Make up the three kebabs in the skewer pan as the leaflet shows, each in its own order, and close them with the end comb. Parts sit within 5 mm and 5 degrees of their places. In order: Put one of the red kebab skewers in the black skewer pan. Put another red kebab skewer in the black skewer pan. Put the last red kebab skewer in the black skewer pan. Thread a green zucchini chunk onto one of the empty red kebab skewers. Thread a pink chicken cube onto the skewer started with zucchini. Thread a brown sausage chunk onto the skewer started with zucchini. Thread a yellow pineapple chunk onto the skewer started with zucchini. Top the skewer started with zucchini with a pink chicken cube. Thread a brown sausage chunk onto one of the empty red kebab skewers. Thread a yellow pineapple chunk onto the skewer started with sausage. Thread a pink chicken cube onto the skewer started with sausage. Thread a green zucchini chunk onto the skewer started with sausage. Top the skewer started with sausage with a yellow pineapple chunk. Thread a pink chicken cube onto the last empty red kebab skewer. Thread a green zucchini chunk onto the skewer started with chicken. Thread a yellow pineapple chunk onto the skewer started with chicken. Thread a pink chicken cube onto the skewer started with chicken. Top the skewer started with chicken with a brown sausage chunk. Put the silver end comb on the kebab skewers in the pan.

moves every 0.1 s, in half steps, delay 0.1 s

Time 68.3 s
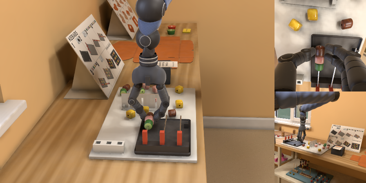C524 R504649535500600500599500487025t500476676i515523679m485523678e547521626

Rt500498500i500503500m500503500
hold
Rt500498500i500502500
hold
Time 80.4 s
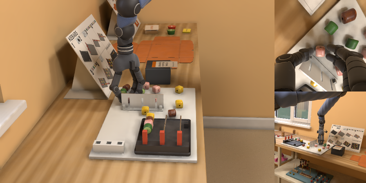C524 R484655587500600500580500560032t500472677i515526678m485527677e561512642

Rt500505500i500495500m500496500
Rt500505500m500495500
Rt500501500i500499500m500499500
Rt500506498i500496499m500496499
Rt500511496i500492497m500492497
R502494498t500515494i500489496m500489496
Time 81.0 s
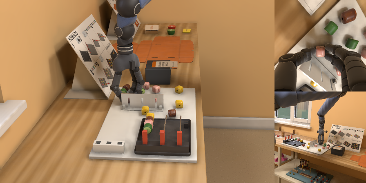C524 R484655587500600500580500560024t500476677i515523678m485524679e561512642

R502472498500504500500
R503448494500508500500i500489497m500489497
R508426481500520500500e514460496
R518416464500530500500e513460494
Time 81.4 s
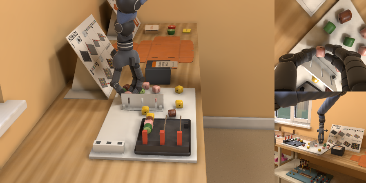C524 R484650587500600500582500557021t500478676i515522678m485523678e562509643

R534432442500536498500e505474491
R543460421500538498500
R548482410500536498500
R550496408500536498500
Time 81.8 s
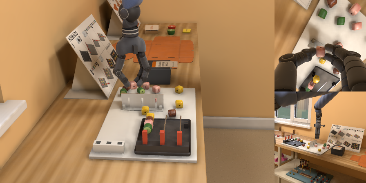C524 R490636576499600500594501534021t500478676i515521678m485522678e564501641

R550504408500536498500
R550512408500536498500
R541532417500536500500e464534468
R530550428500534500500e462544470
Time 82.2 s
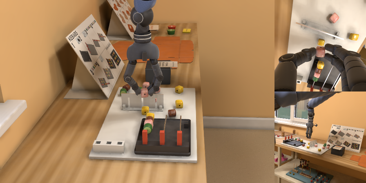C524 R501637556500600500600500507021t500478676i515521678m485522678e559505636

R517554454500526498500e467550480
R507546475500516498500e479542490
R503524490498508500500e492524499
R502506496
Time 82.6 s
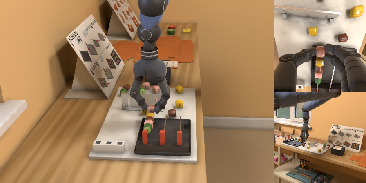C524 R505648546500600501599500487021t500478676i515521678m485522678e552513630

hold
hold
R500498496
R499498492
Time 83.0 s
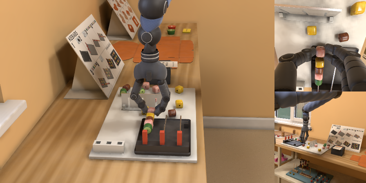C524 R505649545500600500599500486021t500478676i515521678m485522678e552514631

R499498490
R499498488
R498498486
R498498486
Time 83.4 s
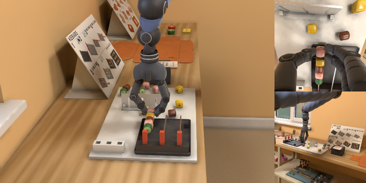C524 R505649544500600500599500486021t500478676i515521678m485522678e551515630

R500496486
R501496488
R499498488
R498498486
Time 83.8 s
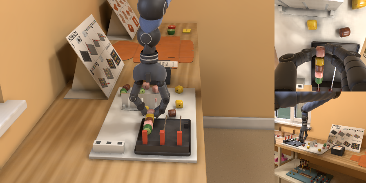C524 R505649541500600500599500486021t500478676i515521678m485522678e550515628

R498498486
R498498486
R500498486
R500498486
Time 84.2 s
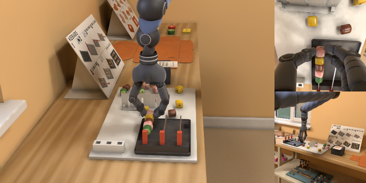C524 R504649539500600500599500486021t500478676i515521678m485522678e549515626

R498498486t500512496i500489496m500489496
R498496486
R500496486
R501498488
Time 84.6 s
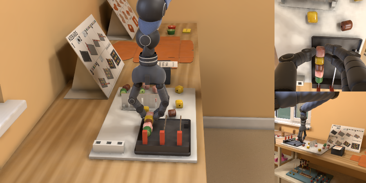C524 R504649536500600500599500486021t500478676i515521678m485522678e548515624

hold
hold
R500498496
hold
